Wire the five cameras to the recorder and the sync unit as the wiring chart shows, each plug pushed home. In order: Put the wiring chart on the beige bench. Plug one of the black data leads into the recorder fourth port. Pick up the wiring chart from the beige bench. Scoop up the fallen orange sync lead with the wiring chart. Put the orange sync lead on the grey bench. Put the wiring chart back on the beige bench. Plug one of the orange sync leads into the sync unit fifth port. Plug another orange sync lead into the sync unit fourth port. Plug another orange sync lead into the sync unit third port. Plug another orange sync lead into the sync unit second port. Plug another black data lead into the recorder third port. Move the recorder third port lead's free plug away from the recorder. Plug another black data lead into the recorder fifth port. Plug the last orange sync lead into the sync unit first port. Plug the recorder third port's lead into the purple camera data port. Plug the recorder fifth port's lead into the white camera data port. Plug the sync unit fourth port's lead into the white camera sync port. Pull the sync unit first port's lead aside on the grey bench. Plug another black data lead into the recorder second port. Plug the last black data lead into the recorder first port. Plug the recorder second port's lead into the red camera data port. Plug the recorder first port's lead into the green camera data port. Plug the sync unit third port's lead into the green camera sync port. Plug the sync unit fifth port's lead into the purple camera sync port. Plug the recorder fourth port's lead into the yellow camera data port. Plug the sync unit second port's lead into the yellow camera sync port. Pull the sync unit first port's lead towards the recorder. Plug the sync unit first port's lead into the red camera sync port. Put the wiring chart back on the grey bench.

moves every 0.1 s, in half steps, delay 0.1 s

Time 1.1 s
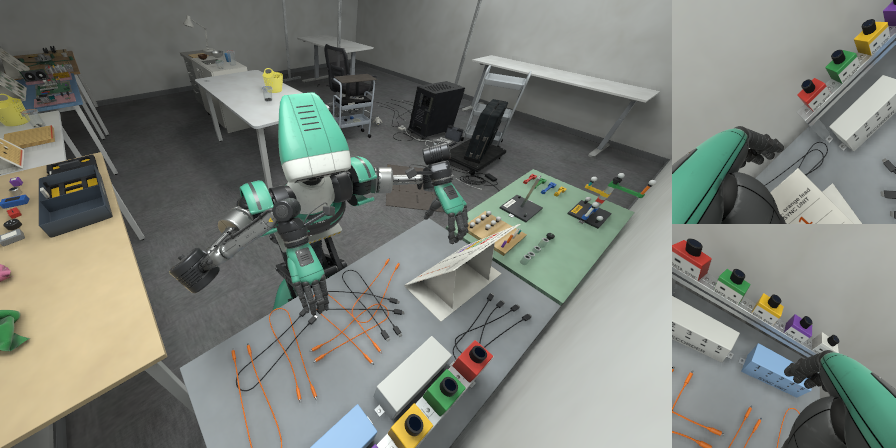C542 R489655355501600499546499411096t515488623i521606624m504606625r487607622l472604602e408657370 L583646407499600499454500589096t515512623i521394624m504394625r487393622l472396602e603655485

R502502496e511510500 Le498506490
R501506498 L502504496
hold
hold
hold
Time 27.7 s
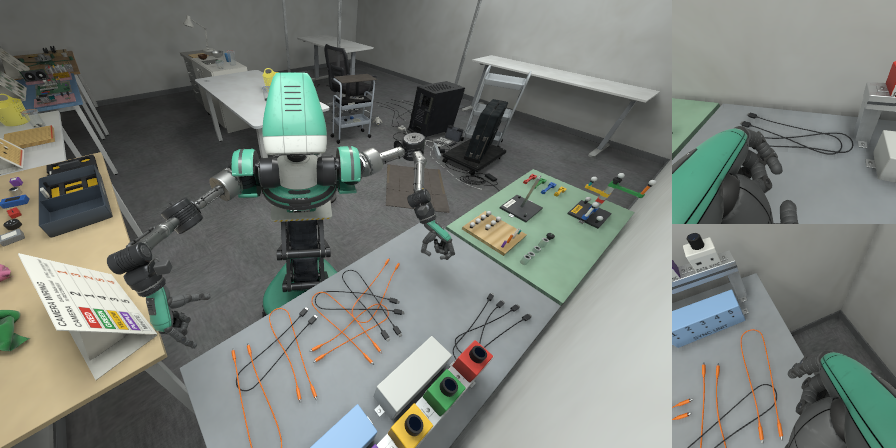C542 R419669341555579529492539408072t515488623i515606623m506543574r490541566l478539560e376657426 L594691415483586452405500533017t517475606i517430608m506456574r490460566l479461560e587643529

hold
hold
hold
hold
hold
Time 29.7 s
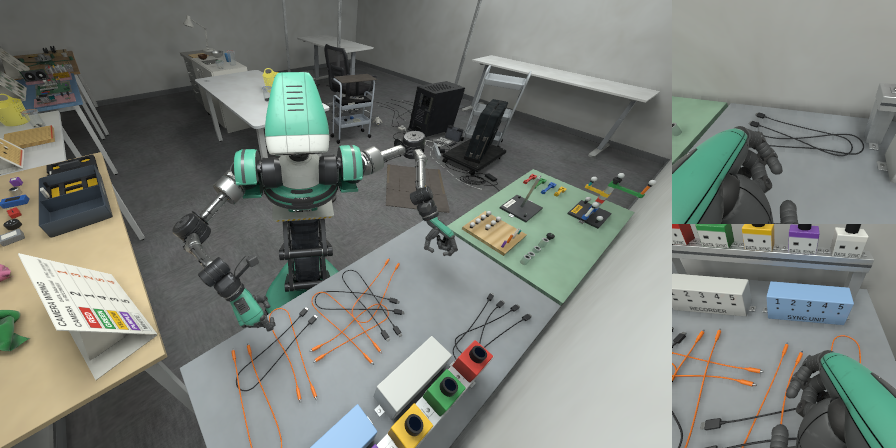C542 R457700362539585536543518412018t517524606i517569607m506544574r490540565l479539559e377677430 L597691417485587452405500531017t517475606i517430608m506456574r490460566l479461560e589643533

R561584540489472493500t500501500i500498500
R560586538489472493500t500509498i501490497m500500497r500501498l500500498
R558586538489470493500t500501500i500498500m500500499r499500500l500499500
R556586535489468491500i499503501m500500501l500500501
R550584533491468491500i499506502m500500502r500500501l500500501
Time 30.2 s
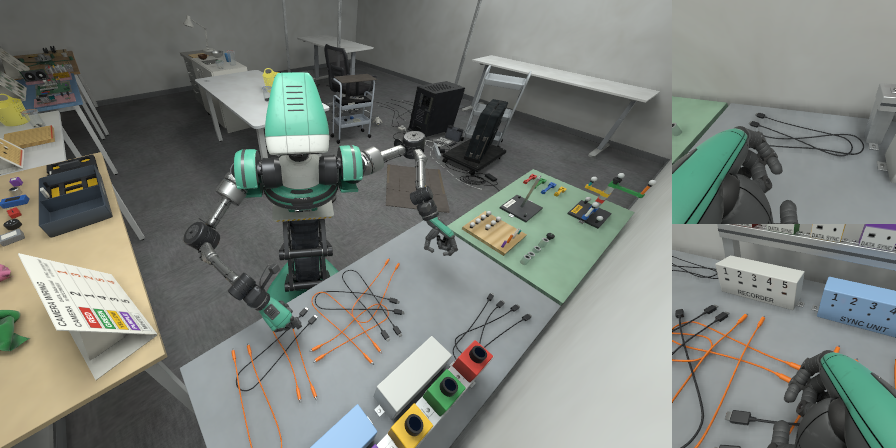C542 R472721372534586537565507424012t517527605i518565606m506543573r490540565l479539559e381689433 L597691417485587452405500531017t517475606i517430608m506456574r490460566l479461560e589643533

R545576528491472491500
R535562523495482493500
R528548518
R515526510
hold
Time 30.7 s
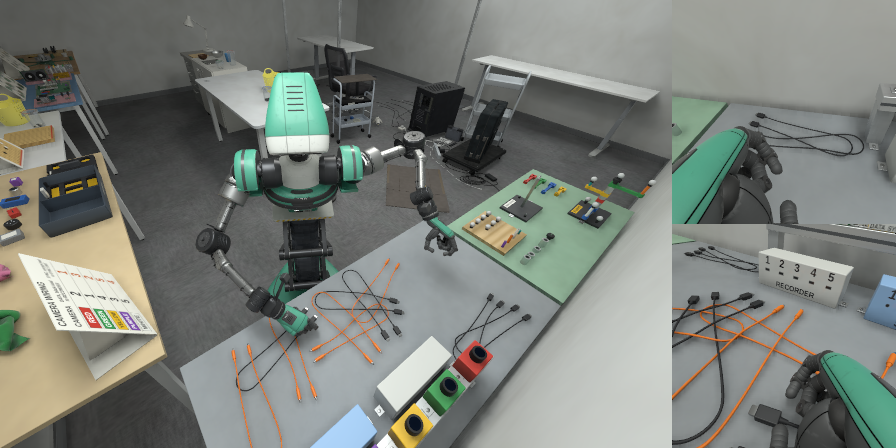C542 R481737378532586539577500436017t517525606i517569608m506543574r490540566l478539560e389698435 L597691417485587452405500531017t517475606i517430608m506456574r490460566l479461560e589643533

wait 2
R500500500
R502502500
R504506502e500494498
R506508503e500496498
R506508501498500502500
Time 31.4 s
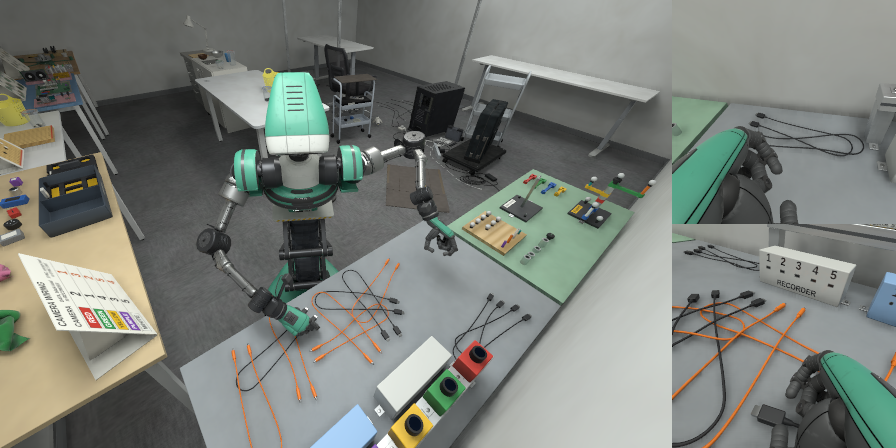C542 R482739378532586539577500436017t517525606i517569608m506543574r490540566l478539560e389698435 L597691417485587452405500531017t517475606i517430608m506456574r490460566l479461560e589643533

R508508503
R508508501
R508508503
R508510503
R506510503
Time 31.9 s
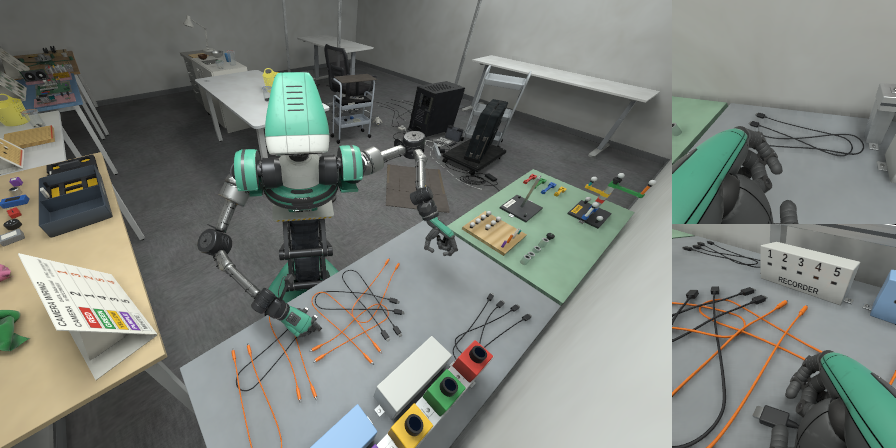C542 R484741378532587538577500436017t517525606i517569608m506543574r490540566l478539560e390698434 L597691417485587452405500531017t517475606i517430608m506456574r490460566l479461560e589643533

R504512500
R502512500
R502512500
R500512502
R500498502
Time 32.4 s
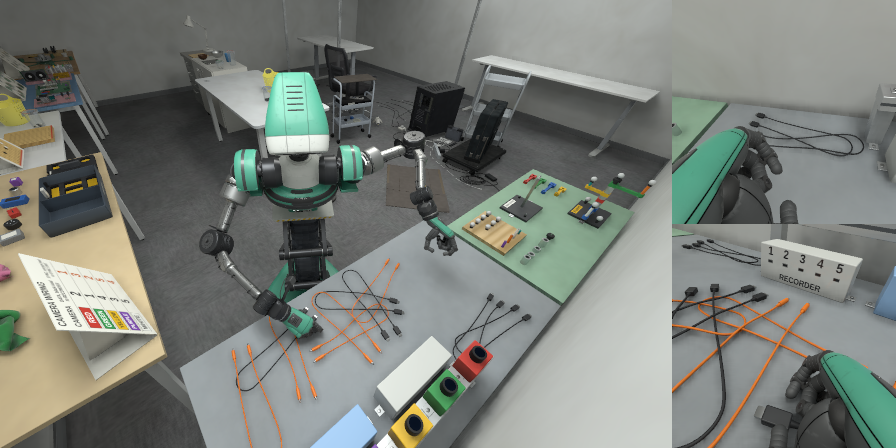C542 R485743378532587538577500436017t517524606i517569608m506543574r490540566l478539560e391699435 L597691417485587452405500531017t517475606i517430608m506456574r490460566l479461560e589643533

Rt499500501
hold
hold
hold
hold
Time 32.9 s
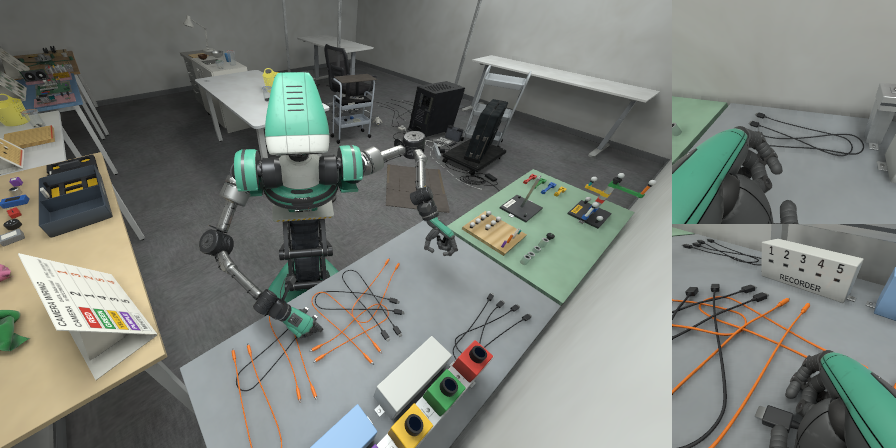C542 R485743379532587538577500436017t517524607i517569608m506543574r490540566l478539560e391699435 L597691417485587452405500531017t517475606i517430608m506456574r490460566l479461560e589643533

hold
R504500497t500500499
R509500493
R511500493
R509500493
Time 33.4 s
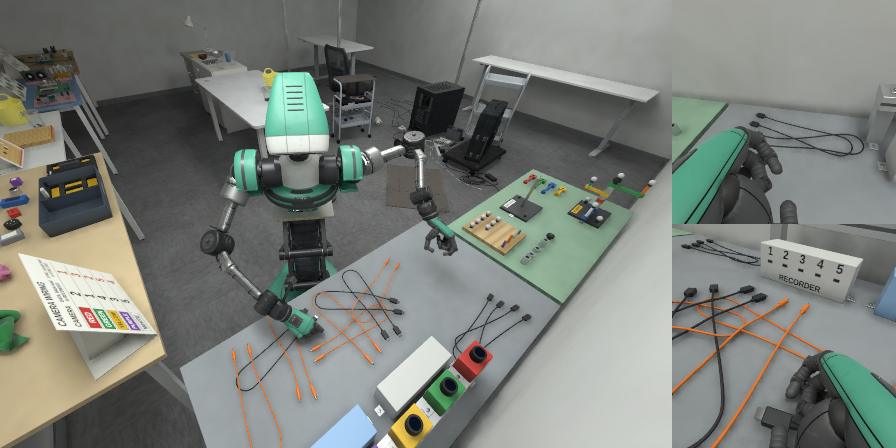C542 R486743378532587538577500436017t517524606i517569608m506543574r490540566l478539560e392699434 L597691417485587452405500531017t517475606i517430608m506456574r490460566l479461560e589643533

R507502495
R502506496
R500510500
R500512500
R500510500
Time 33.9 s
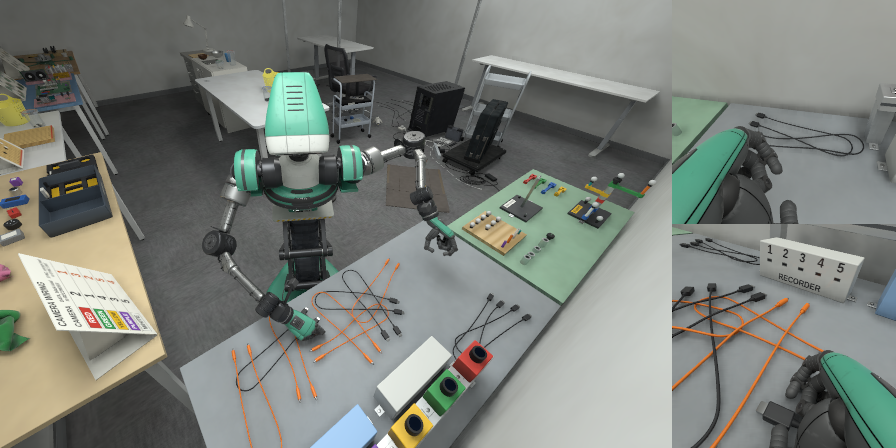C542 R487745377532587538577500436017t517524606i517569608m506543574r490540566l478539560e394699434 L597691417485587452405500531017t517475606i517430608m506456574r490460566l479461560e589643533

R500510500
R500500500t500500501
hold
Rt499500501
hold
